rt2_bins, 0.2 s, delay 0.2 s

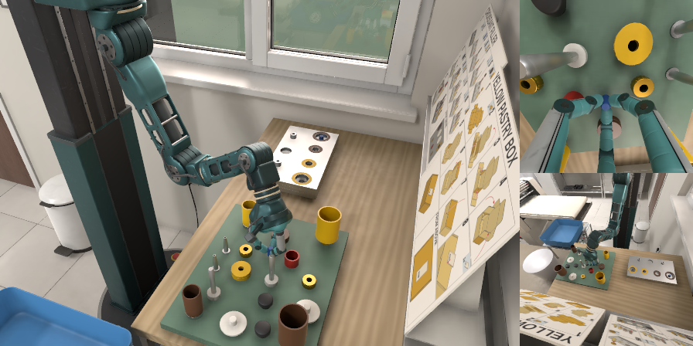R 514 -102 48, 0 0 -100, -83 56 0, 11, tips 0 -15 152, 11 6 152, -12 7 152. Base. Camera 793 -720 810, -35 71 -61, 90 44 -1

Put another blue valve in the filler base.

0 126 151 142 128 128 128 255 128 128 128 129 128 128 128 128 128 128 128 128
